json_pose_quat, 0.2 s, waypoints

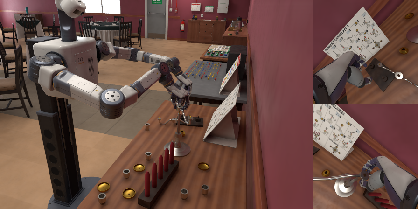R 599 105 263, -1 8 -100, 100 6 -1, 25, tips 16 26 124, 25 67 125, 6 65 125, -10 42 56, -22 42 51. L 552 453 197, 0 0 -100, -98 18 0, 22, tips 15 -21 125, 15 -72 125, 7 -44 74, -10 -40 66, -21 -39 60. Base. Camera 842 -1004 769, -29 87 -40, 95 32 2
{"right": {"position": [0.599, 0.105, 0.263], "rotation": [0.031, -0.685, -0.728, -0.023], "gripper": 0.025, "thumb": [0.016, 0.026, 0.124], "index": [0.025, 0.067, 0.125], "middle": [0.006, 0.065, 0.125], "ring": [-0.010, 0.042, 0.056], "little": [-0.022, 0.042, 0.051]}, "left": {"position": [0.552, 0.453, 0.197], "rotation": [0.001, -0.639, 0.769, 0.000], "gripper": 0.022, "thumb": [0.015, -0.021, 0.125], "index": [0.015, -0.072, 0.125], "middle": [0.007, -0.044, 0.074], "ring": [-0.010, -0.040, 0.066], "little": [-0.021, -0.039, 0.060]}, "base": [0.000, 0.000, 0.000]}

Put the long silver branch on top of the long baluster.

{"right": {"position": [0.599, 0.106, 0.248], "rotation": [0.028, -0.693, -0.720, -0.021], "gripper": 0.010, "thumb": [0.019, 0.049, 0.117], "index": [0.023, 0.054, 0.122], "middle": [0.005, 0.056, 0.121], "ring": [-0.010, 0.043, 0.055]}, "left": {"rotation": [0.007, -0.640, 0.769, -0.006], "thumb": [0.015, -0.021, 0.124], "index": [0.016, -0.073, 0.125], "middle": [0.007, -0.044, 0.073], "little": [-0.021, -0.039, 0.059]}}
